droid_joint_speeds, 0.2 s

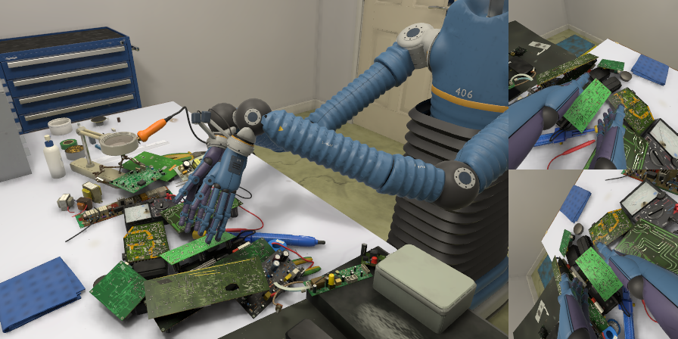R joints 63 13 -25 75 48 -74 111, 1010 -38 156, 29 93 -24, 50 -36 -79, 31, tips 63 120 84, 27 161 111, 4 172 117, -18 163 112. L joints 78 4 -50 64 28 -87 120, 1013 -103 136, 34 -58 -74, -47 -79 40, 32, tips 62 -120 84, 27 -161 111, 4 -172 117, -18 -163 112. Torso joints 228. Camera 1350 684 666, -47 -74 -48, -84 55 -3

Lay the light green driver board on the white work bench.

[0.00, -0.01, -0.12, -0.11, 0.01, 0.17, 0.04, 0.73, 0.000, 0.000, 0.000, 0.000, 0.000, 0.000, 0.000, 0.000, 0.000, 0.000, 0.000, 0.000, -0.06, -0.01, -0.01, -0.09, -0.04, 0.13, -0.02, 0.73, 0.000, 0.000, 0.000, 0.000, 0.000, 0.000, 0.000, 0.000, 0.000, 0.000, 0.000, 0.000, 0.004]
